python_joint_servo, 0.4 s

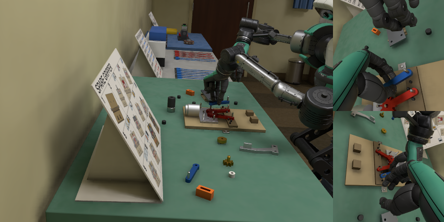R joints 103 52 -77 121 91 -65 9, 451 -50 131, 0 -1 -100, 49 87 -1, 22, tips 15 29 124, 24 65 125, 6 65 125, -10 41 66, -22 39 60. L joints 77 34 -58 96 82 -75 -17, 537 30 56, -2 2 -100, -33 94 2, 9, tips 14 -32 124, 24 -57 125, 7 -57 125, -10 -42 56, -22 -42 51. Torso joints 179. Base. Camera 746 1240 446, -1 -94 -35, -100 -1 5
right.servo_j([1.793, 0.914, -1.349, 2.105, 1.597, -1.140, 0.157])
right.gripper.move(0.022)
right.move_thumb(0.015, 0.029, 0.124)
right.move_index(0.024, 0.065, 0.125)
right.move_middle(0.006, 0.065, 0.125)
right.move_ring(-0.010, 0.041, 0.066)
right.move_little(-0.022, 0.039, 0.060)
left.servo_j([1.345, 0.592, -1.008, 1.674, 1.426, -1.306, -0.300])
left.gripper.move(0.009)
left.move_thumb(0.014, -0.032, 0.124)
left.move_index(0.024, -0.057, 0.125)
left.move_middle(0.007, -0.057, 0.125)
left.move_ring(-0.010, -0.042, 0.056)
left.move_little(-0.022, -0.042, 0.051)
torso.move(0.179)
base.move(0.000, 0.000, 0.000)

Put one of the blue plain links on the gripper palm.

right.move_thumb(0.015, 0.028, 0.124)
right.move_middle(0.006, 0.066, 0.125)
right.move_little(-0.021, 0.039, 0.060)
left.servo_j([1.340, 0.589, -1.011, 1.670, 1.420, -1.301, -0.303])
left.gripper.move(0.000)
left.move_thumb(0.015, -0.044, 0.121)
left.move_index(0.023, -0.051, 0.123)
left.move_middle(0.005, -0.051, 0.122)
left.move_ring(-0.011, -0.042, 0.056)
